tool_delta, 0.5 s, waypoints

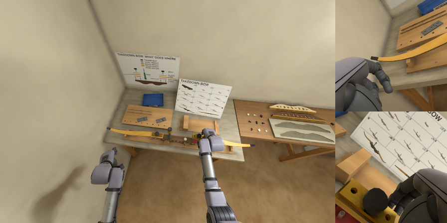R 261 841 304, 0 100 1, 13 -1 99, 33, tips 15 23 124, 23 71 125, 5 71 126, -12 43 56, -28 40 51. L -323 803 149, 0 100 0, 38 0 -92, 29, tips 15 -16 108, 24 -76 110, 5 -44 74, -11 -40 66, -27 -37 59. Base. Head 0 58. Camera 968, 0 85 53, 100 0 0

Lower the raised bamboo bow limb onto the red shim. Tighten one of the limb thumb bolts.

R493489520501500500485t501516496i500492498m499491497r500500500l500500500 L500500500t500500500i500500500m500500500r500500500l500500500 B500500500
